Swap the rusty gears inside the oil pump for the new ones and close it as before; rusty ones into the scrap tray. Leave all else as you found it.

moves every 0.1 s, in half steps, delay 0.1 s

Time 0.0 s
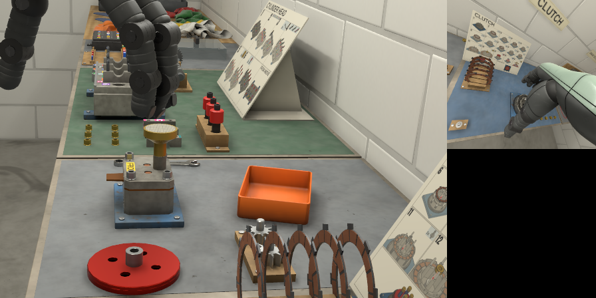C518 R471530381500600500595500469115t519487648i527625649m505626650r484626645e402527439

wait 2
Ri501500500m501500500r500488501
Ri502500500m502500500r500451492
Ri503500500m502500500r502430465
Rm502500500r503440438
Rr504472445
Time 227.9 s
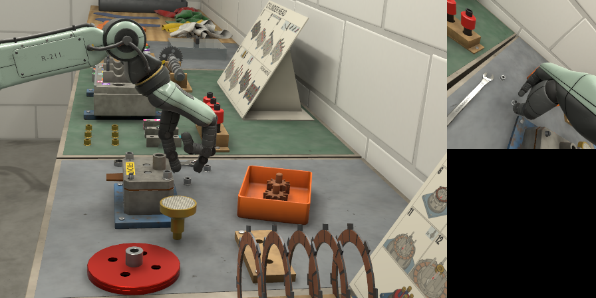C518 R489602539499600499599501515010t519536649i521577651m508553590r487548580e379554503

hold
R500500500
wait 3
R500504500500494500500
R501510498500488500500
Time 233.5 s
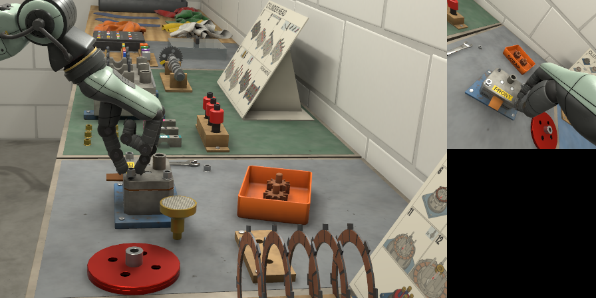C518 R468589497499600500599501515003t520541648i521571651m508554575r487552567e357556496

Rt501500500i500499500
Rt500499500i500501500
hold
Rt500499500i500501500
Rt500499500i500501500
Rt500496500i499504500
hold
Rt500498500m500500502r500499502
Ri500501499m500499506r500497507
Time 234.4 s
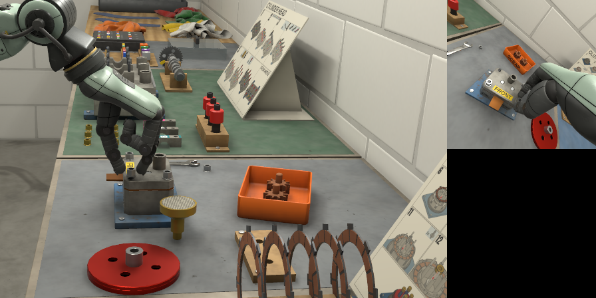C518 R468589497499600500599501515008t519537648i521575651m508554575r487552567e357556496

R500500493m500496507r500497508
R503504482m500499505r500498508
R504506478m500500503r500499506
R504504478500500497500m500500503r500500504
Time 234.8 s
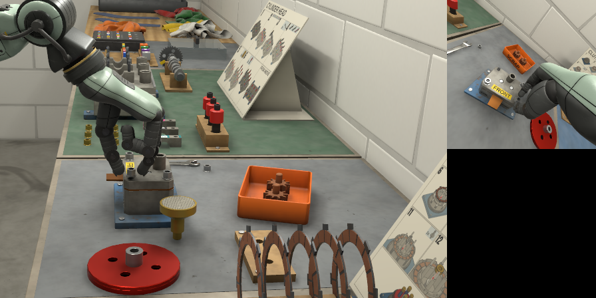C518 R468590494499600500599501515007t519537648i521576650m508552582r487548576e358556496

R512502484i500499500m500500503
R524502495
R523500510m499500503
R504500521
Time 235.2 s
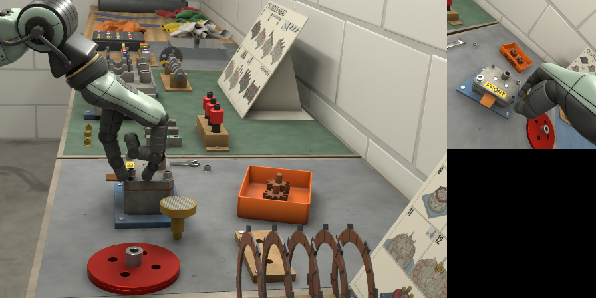C518 R471590492500600500599500515007t519537648i521575650m508552585r487549579e361556496

R494500528m500500503
R494500531m500501502
R501500536t505500501m500501502
R507500540t510502501
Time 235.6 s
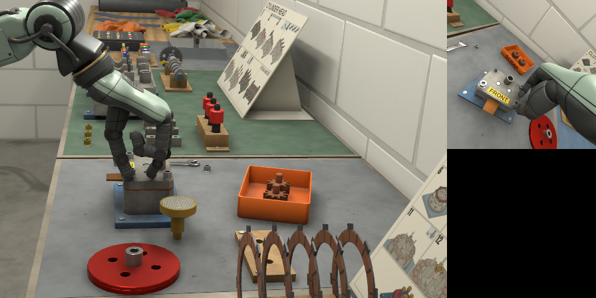C518 R471590497500600499599500515011t511534648i521575650m508552589r487549579e360556496

R489500532t513508500
R452500511t511513498
R444502488t502506499
R475498473t498500500
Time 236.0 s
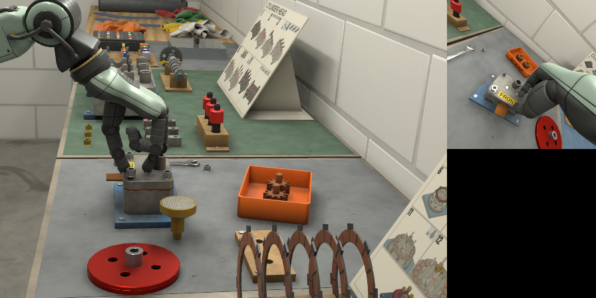C518 R465590501500600499599500515006t523539648i521575650m508552589r487549579e352556497

R501500468t496498500
R507502470
R501502463
R493502452
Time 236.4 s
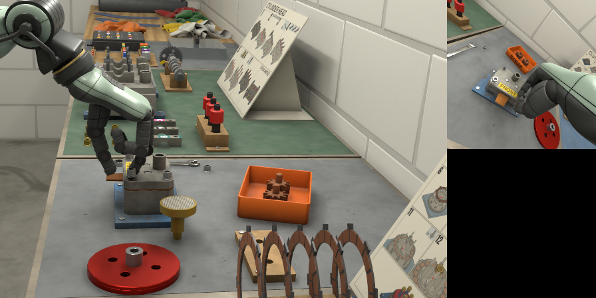C518 R464590497501600500599499516010t520538648i522580651m508553589r487549579e353556497

R508502463i499491498
R544500491i500491498
R557500518i500498499
R528500529i500501500
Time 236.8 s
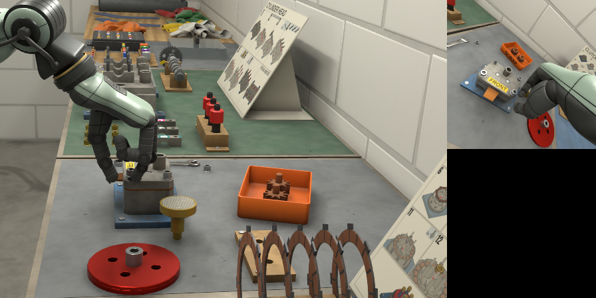C518 R470590491501600500599499515007t519537648i521573650m508553590r487549579e360556496

R500500530
R493498530i500501501
R497498533t506502501
R505500539t509504500
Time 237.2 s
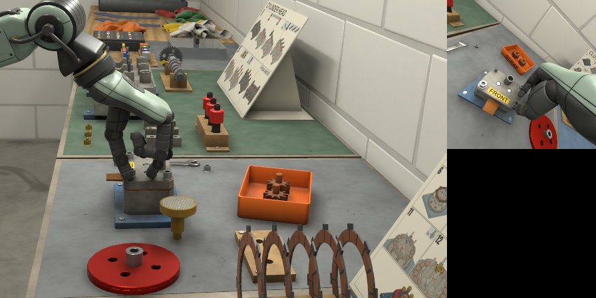C518 R471590497500600500599500515012t512532649i521575650m508553590r487549579e360556496

R490500533t511509500
R454500511t508512498
R444500485t502504499
R473498472t498499500
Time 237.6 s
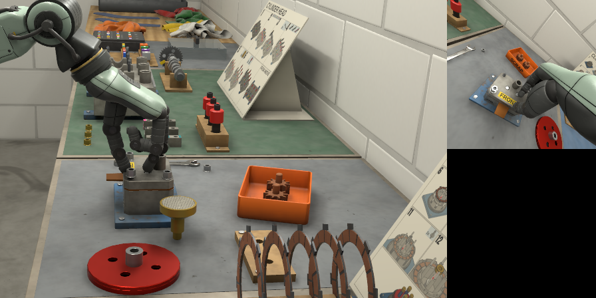C518 R466590502500600499599500515006t523539649i521577651m508553590r487549579e352556497

R499500469t497498500
R507502470t497498500
R502502464
R493502452
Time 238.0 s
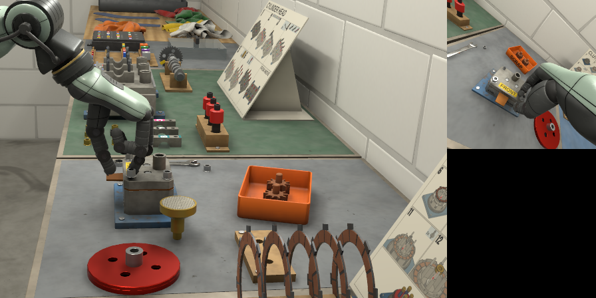C518 R464590497501600500599499516009t520538648i522579651m508553590r487549579e353556497

R507502460i499492498
R546502489i500490497
R557500518i500497499
R527500531i500501500
